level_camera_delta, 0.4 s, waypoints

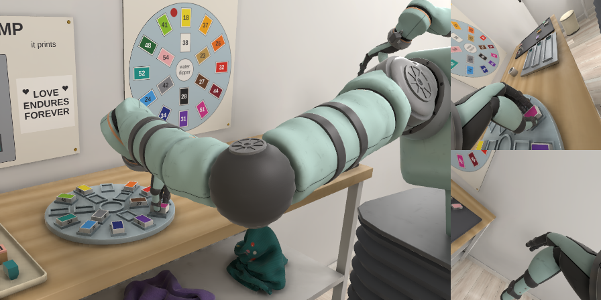R 434 190 1299, 0 100 0, -55 0 84, 81, tips 13 -10 103, 18 89 104, 3 90 105. L -103 364 775, 2 100 4, -18 4 -98, 14, tips 13 -25 105, 19 -51 106, 4 -53 105. Base. Camera 1199, 2 31 95, 100 -5 0

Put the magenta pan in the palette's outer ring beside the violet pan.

R501500501500500500500 L500508500500500500486t503482494i498513495m500505498 B500500499
